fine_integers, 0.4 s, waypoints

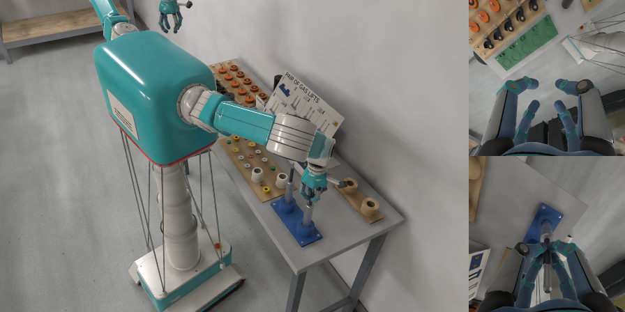R 251 -516 194, 0 -1 -100, -89 46 0, 5, tips 0 -9 122, 9 0 123, 0 10 123, -9 0 123. L 306 402 439, 0 0 -100, 0 -100 0, 40, tips 0 27 123, 26 0 123, 0 -26 123, -27 0 123. Base. Camera -445 -1003 1120, 45 58 -67, 79 -62 -1
25138,-51612,19353,16266,-26778,158,517,0,-892,12239,948,0,12256,0,965,12255,-918,0,12317,30609,40224,43854,-31411,7,3,3960,0,2670,12301,2616,0,12333,0,-2630,12334,-2667,0,12327,0,0,0

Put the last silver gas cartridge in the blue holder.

24980,-51488,19153,16188,-26867,39,0,0,-997,12240,1052,0,12258,0,1069,12257,-1024,0,12320,30578,40275,43785,-31411,8,-3,3992,0,2685,12303,2683,0,12311,0,-2646,12312,-2646,0,12275,-2,-1,-3
